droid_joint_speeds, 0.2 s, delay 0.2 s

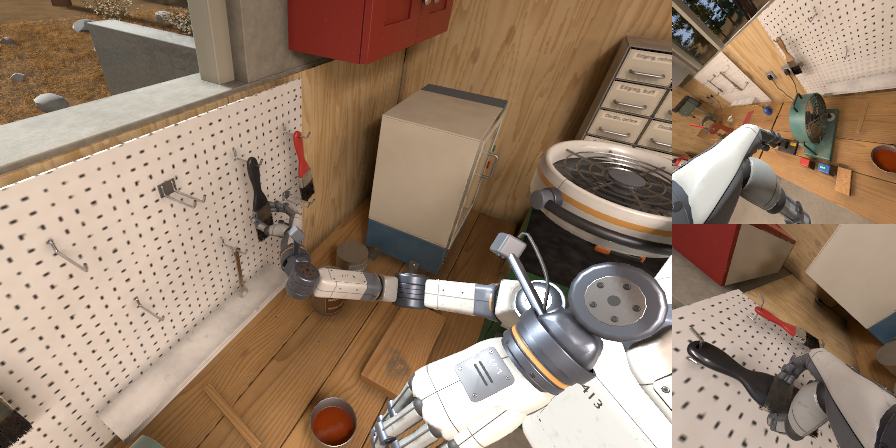R joints 46 44 -21 72 -42 -85 159, 522 -591 1290, 68 -73 2, -73 -68 5, 45, tips 14 14 124, 23 74 125, 6 74 125, -11 43 56, -22 42 51. L joints 141 16 -88 89 103 -96 74, 384 -15 1407, 0 0 -100, -100 0 0, 96, tips 15 12 123, 21 -106 124, 4 -106 125, -13 -107 122, -28 -104 102. Torso joints 715. Camera 546 123 1809, -22 -76 -61, -97 23 5

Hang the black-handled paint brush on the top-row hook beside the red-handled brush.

[0.09, -0.07, -0.03, -0.19, -0.07, 0.08, 0.13, 0.69, 0.000, 0.000, 0.000, 0.000, 0.000, 0.000, 0.000, 0.000, 0.000, 0.000, 0.000, 0.000, 0.000, 0.000, 0.000, 0.00, 0.00, 0.00, -0.01, 0.00, 0.00, -0.01, 0.00, 0.000, 0.000, 0.000, 0.000, 0.000, 0.000, 0.000, 0.000, 0.000, 0.000, 0.000, 0.000, 0.000, 0.000, 0.000, 0.000]
